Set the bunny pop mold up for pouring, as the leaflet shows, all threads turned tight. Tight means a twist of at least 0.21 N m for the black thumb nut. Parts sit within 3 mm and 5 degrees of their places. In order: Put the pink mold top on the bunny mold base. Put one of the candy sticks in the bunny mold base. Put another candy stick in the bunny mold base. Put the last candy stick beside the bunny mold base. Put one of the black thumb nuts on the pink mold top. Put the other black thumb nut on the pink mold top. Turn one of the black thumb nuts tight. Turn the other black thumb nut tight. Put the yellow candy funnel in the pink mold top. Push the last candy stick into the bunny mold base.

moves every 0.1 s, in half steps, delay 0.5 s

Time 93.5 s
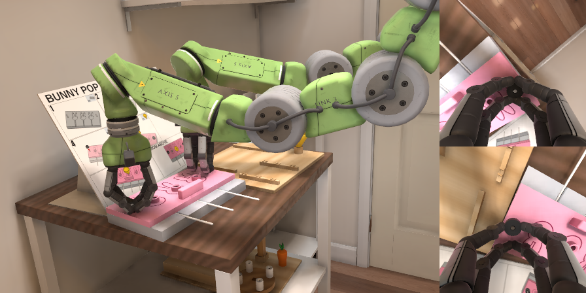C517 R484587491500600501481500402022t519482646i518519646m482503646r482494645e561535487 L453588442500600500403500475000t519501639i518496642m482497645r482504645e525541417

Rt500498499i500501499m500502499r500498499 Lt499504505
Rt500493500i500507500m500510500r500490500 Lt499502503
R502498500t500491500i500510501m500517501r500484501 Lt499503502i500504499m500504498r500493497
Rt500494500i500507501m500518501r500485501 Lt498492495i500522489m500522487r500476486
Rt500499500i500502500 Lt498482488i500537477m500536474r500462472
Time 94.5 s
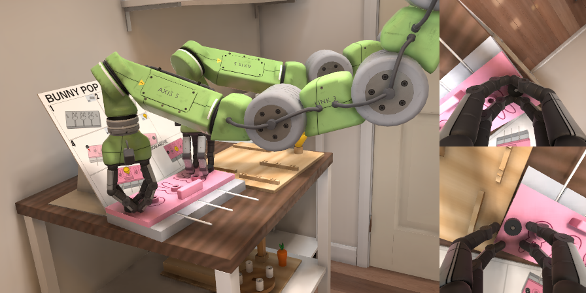C517 R484587491500600500481500402043t519471646i518530647m482522647r482477647e561535487 L453587442499600500403499475000t520501643i518491646m482497646r482505647e524541417

R504498503500516500500t500504500i500495500m500495500r500505500
R503498505500524500500t500504500i500495500m500495500r500505500 Lr500456464
R505498505500534500500t500504500i500495500m500495500r500505500 Lm500540467
R505498507500542500500t500499500i500500501m500494500r500505500 Lr500457464
R505498507500544500500m500495500r500505500
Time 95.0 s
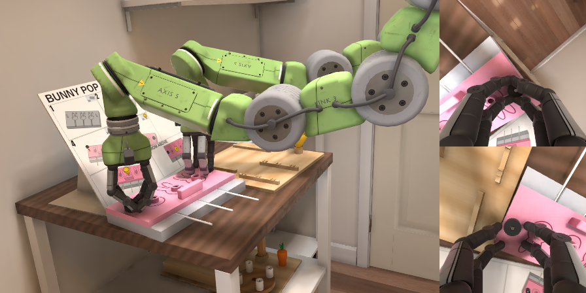C517 R484587491500600500480500402035t519475646i518526646m482522647r482478647e561535487 L453587442499600500403499475000t520500642i518492645m482497645r482505647e525541417

R505498507500544500500m500495500r500505500
R507500507500546500500i500500499m500494500r500505500
R507500505500538500500m500494500r500505500 Lr500455463
R506498503500520500500m500494500r500505500 Lr500457464
Rm500495500r500505500
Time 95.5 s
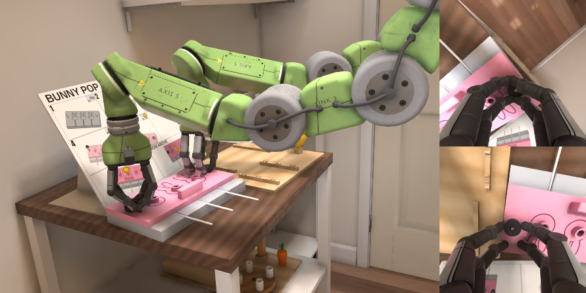C517 R485587493500600500451500413028t519478647i518522647m482514647r482485647e561536487 L453587442499600500403499475000t520500642i518492645m482497645r482505647e525541417

Rt500503499i500495499m500495498r500505498
Rt500517494i500476491m500478487r500522488
Rt500504500i500496500m500498499r500504499
Rt500502500i500493498m500492497r500507497
Rt500515494i500476490m500476486r500524487 Lr500455463
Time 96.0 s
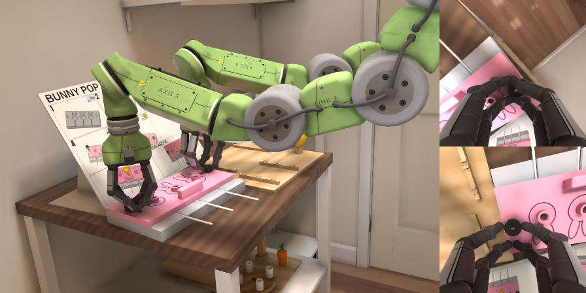C517 R486587494500600500427500432029t519477646i518522647m482507647r482492647e562537488 L453587442499600500403499475000t520500642i518492645m482498645r482505647e525541417

Rt500527486i500460477m500461471r500538472 Lr500457464
R504500501500500502500t500531483i500456472m500458465r500542466
Ri500456472m500458465r500542466
R504498501500502500500r500542467
R504498501500504500500m500458466
R504498501500506500500
R504498503500514500500
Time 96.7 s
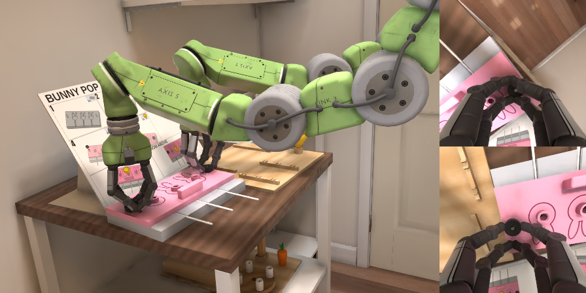C517 R486587494500600500427500431022t519481646i518519646m482504646r482494646e562537488 L453587442499600500403499475000t520500642i518492645m482498645r482505647e525541417

R506498503500524500500 Lr500455463
R506498503500534500500
R508498503500540500500
R508498503500542500500
R508498503500540500500
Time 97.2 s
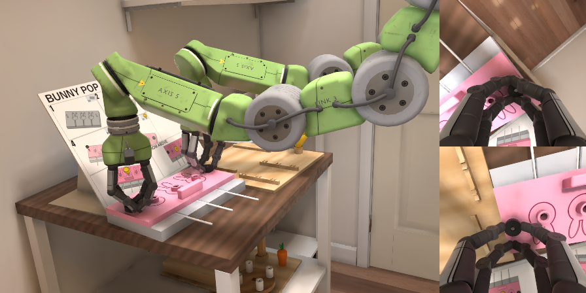C517 R486587494500600500426500433021t519482645i518519646m482504646r482495646e562538488 L453587442499600500403499475000t520500642i518492645m482497645r482506647e525541417

R506498503500530500500
R504498503500520500500
R504498503500516500500
R506498503500516500500 Lr500457464
R506498503500516500500
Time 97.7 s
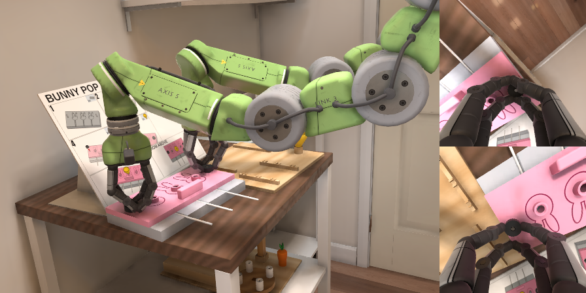C517 R487587494500600500409500459021t518482645i518519646m482504646r482495646e563539488 L453587442499600500403499475000t520500642i518492645m482497645r482506647e525541417

R506498501500520500500
R508498501500532500500
R508498503500536500500
hold
Rt499526486i499457472
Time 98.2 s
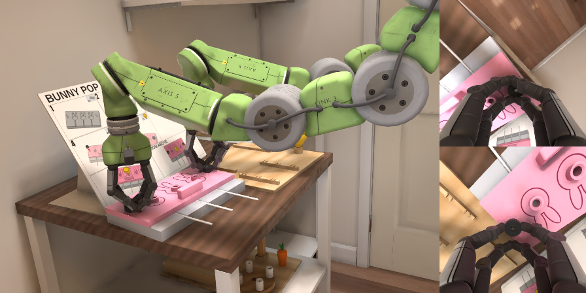C517 R488587495500600500403500477021t518482645i518519646m482504646r482495646e563540488 L453587442499600500403499475000t520500642i518492645m482498645r482505647e525541417

R503498506500502500500
R503498506
hold
R504498501 L502498500500500500500
hold
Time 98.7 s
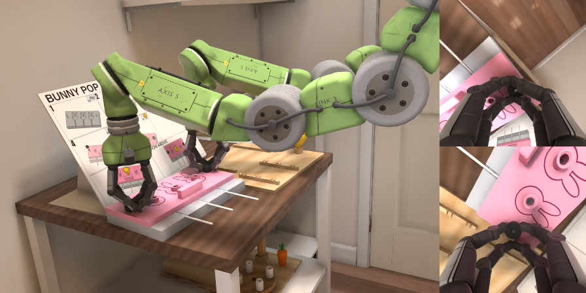C517 R489587494500600499400500498018t519485644i518518646m482504646r482495646e564541488 L453587442499600500403500475000t520500642i518492645m482498645r482506647e525541417

hold
hold
R504498501 L504498501500500500500
Rt501526486i499457472
Rm500459466r500541467 Lt498479484m500539467r500456463
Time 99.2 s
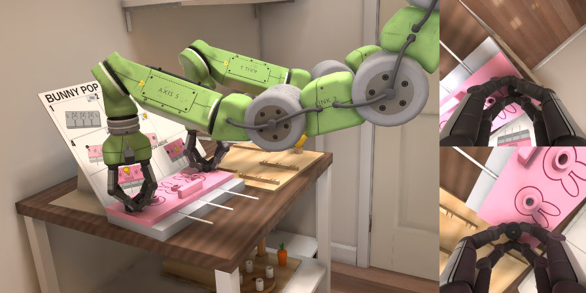C517 R488587494500600500400500499017t518485644i518518646m482504646r482495646e564541488 L453587443500600500403500476000t520500642i518492645m482498645r482506647e525541417

Rr500540467 Li500538470r500457463
Rm500460466 Lt498480484m500538467
Rm500461466r500539467 Lt499481485i500537471m500537468r500458464
Rr500538467 Li500536472m500536468
Rm500462466r500537467 Lt499482485i500535472m500535468r500459464
Rt500524488i500461476m500466471r500534472 Lt499483485i500534472r500460464
R504498503t500511496i500480492m500486490r500514491 L502498498t499489490i500527480m500527477r500468473
R503498506t500499500i500500501m500506501r500494501 L503498496498498502500t499509500i500503496m500502494r500493491
Ri500501500m500508501r500493501 L503498496t500528506i500479505m500476503r500520501
R505498507t500499499i500501499m500508501r500492501 Lt500533507i500472506m500468505r500528503
Rt500499500i500501499r500495501 Lt500534508i500471507m500469506r500531505
Rt500497500i500501499m500504501r500496501 Lt498531508i500483503m500484502r500526503
Rt500490501i500505499m500512501r500488501 Lt498510503i500496500m500490502r500513501
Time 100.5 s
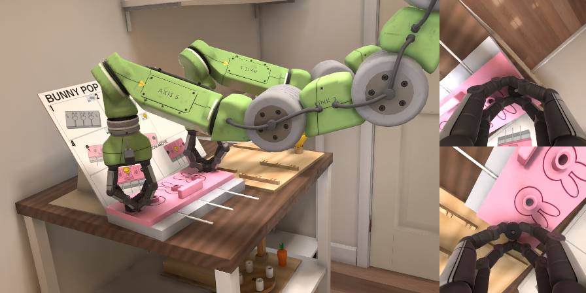C517 R488587494500600499400500499017t519484645i518517646m482504644r482494644e564541488 L453587443500600500403500476000t520500638i518494643m482498642r482506646e525541417

Rt499491501i500508500m500516501r500486501 Lt499496501i500501499m500495502r500499500
R504498501t499494502i500506501 Lt500491500i500505499m500498502r500494500
Rt500499501i500501500 Lt500492500i500507498m500499502r500493500
Rt500501501i500497500m500502500r500498500 Lt500495500m500500502r500495500
Ri500497500 Li500502500r500496500
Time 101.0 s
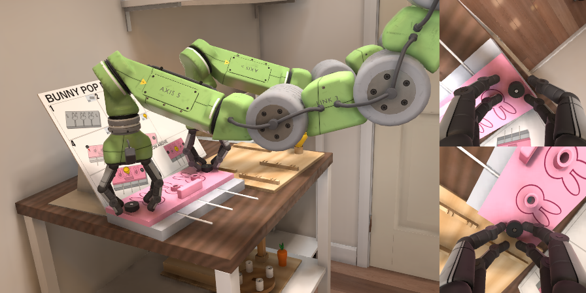C517 R489587494500600499400500499025t519482644i518523646m482512645r482486645e564541488 L453587442499600499403499475046t520532645i518470648m482474645r482529647e525541417

Lt500498500m500500501r500497499
Rr500501500
Lt500499500
Rt500498500i500502500m500501500r500499500 Lt500499500
R504486501t500493500i500507500m500506500r500494500 Li500501500
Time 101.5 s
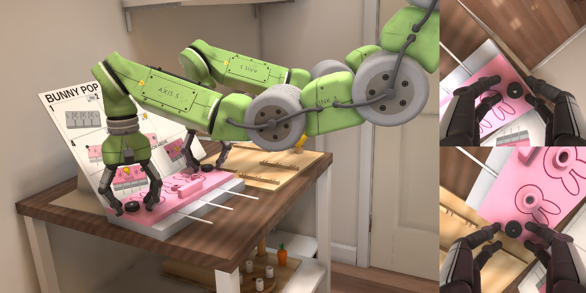C517 R489587495500600500400500499038t519474646i518527646m482528646r482472646e564541488 L453587442499600500403499475040t519529647i518473646m482473647r482530647e525541417

R504470501t500487500i500513500m500512500r500488500 Lt500499500m500501500r500499500
R510454503502490502500t500487500i500513500m500512500r500487500
R517442508505474505500m500509500 L504500501
R530446514509452505500 L504490501
R544458520513432508500t500499500 L504476501m500500499
R553470523517420506500 L504458501500492502500
R555478526522414505500 L504446501501484504500
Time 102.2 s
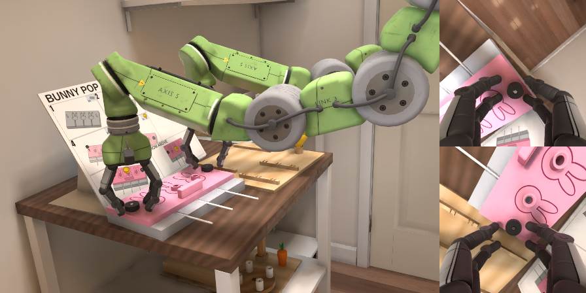C517 R489584495500600500400500499048t518468647i518532646m482532646r482468646e564540488 L453587442499600500403499475037t519527646i518473647m482474647r482527646e525541417

R555486526524412503500 L501446496503468506500m500499500
R555490528526412502500 L499458494503452508500
R555494528531412498500 L497470492505444511500
R553496527533414496500 L497476492507440511500
R553498525533416494500 L497482490509438511500
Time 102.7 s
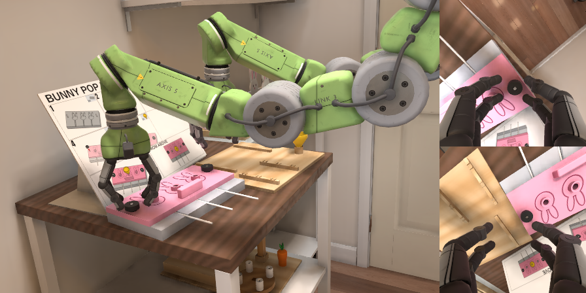C517 R497572499491599507413496451066t518459647i518541646m482541646r482459646e573540488 L453582442499600499404499473037t519526646i518474647m482475646r482526646e524539417

R555500526535418493500 L497486490509438511500
R555502526538418491500 L497488490511440510500
R553502525540420489500 L497490492513440510500
R553500525542422486500 L497492490515440510500
R553500525545422484500 L497494490515440510500
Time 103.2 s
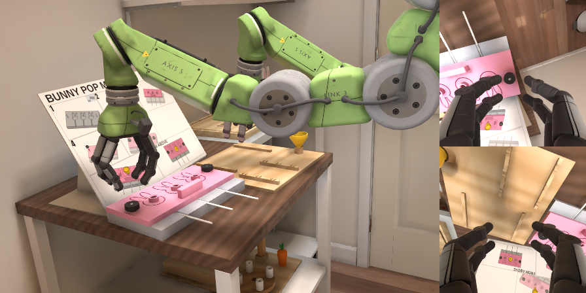C517 R511569506478595520477515404066t518459647i518541646m482541646r482459646e592546487 L452572440490600501425494434037t519526646i518474647m482474646r482526646e527535416

R553502525547424482500e586496490 L497494492515440510500e511518493
R553502525549426482500e588494488 L497494492517442510500e511518493
R553502525549428480500e584500487 L497498490519442509500e515512492
R553502525552432477500e577508486 L497498490521442509500e517508490
R538502517539454483500e552508491 L499498494515460506500
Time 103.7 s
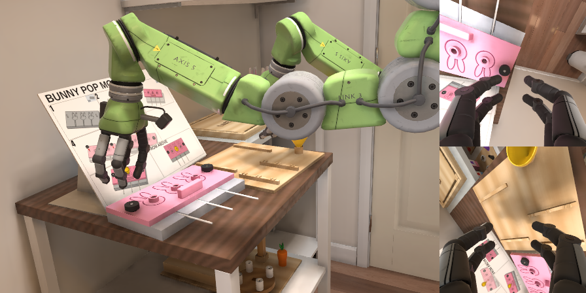C517 R525569514466588532551546427066t518459647i518541646m482541646r482459646e613551485 L450569438480598504475498403037t519526646i518474647m482474646r482526646e531536413

R515500508517480494500e521506497 L501498496506484503500
R502500502e502502500
Re498500502 L500500500
hold
hold
